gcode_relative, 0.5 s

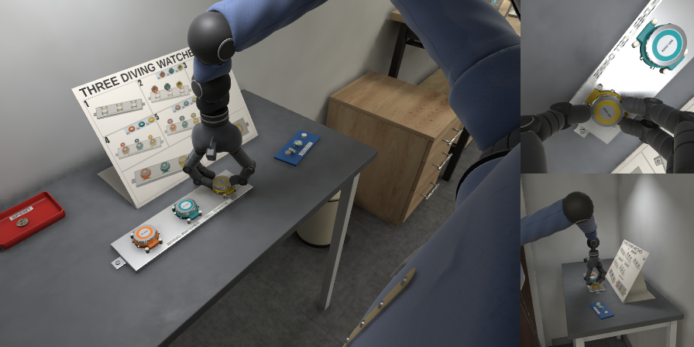R 628 -142 916, -1 -1 -100, 81 59 -1, 37, tips 0 -31 159, 15 27 160, -15 28 161. Base. Camera 110 281 1511, 51 -56 -65, -74 -68 0

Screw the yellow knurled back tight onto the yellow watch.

G91 G1 X0.0 Y0.0 Z0.0 A0.2 B-0.1 C-4.3 S39.5
M100 (thumb) 0.0 -11.7 4.1
M100 (index) 0.0 8.9 3.2
M100 (middle) 0.0 9.8 3.3
